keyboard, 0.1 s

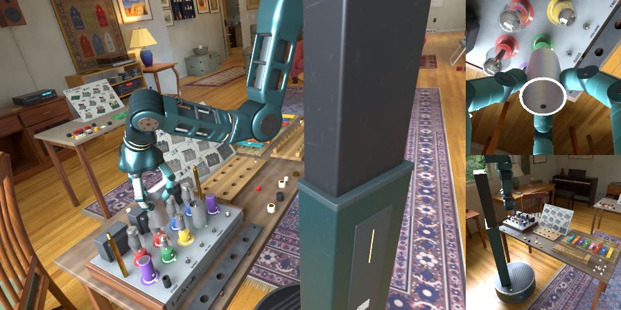R -242 378 559, 0 100 1, 83 0 -55, 35, tips 0 -26 152, 23 13 152, -22 13 151. Base. Camera 627, -6 45 89, 99 12 0

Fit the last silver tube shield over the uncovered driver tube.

> a1 f8 s2 x15
